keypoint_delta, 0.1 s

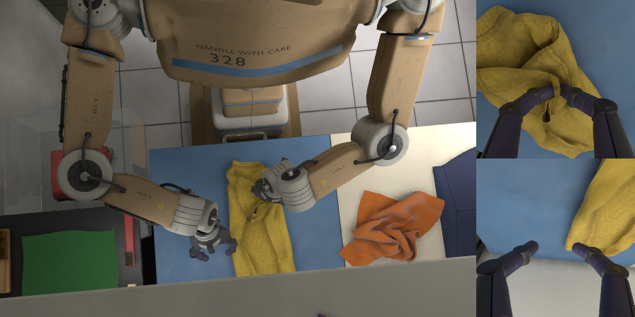R -54 1058 -123, 13 87 -48, 97 -1 24, 44, tips 0 -31 146, 0 30 147. L 82 1118 27, -7 98 -16, 93 0 -37, 0, tips 0 10 144, 0 -7 143. Base. Camera 1972, 0 99 12, 100 0 0

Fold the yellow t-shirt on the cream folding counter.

R500500500496500499504500501t500501500i500499500 L498500500t500496498i500505497 B500500500
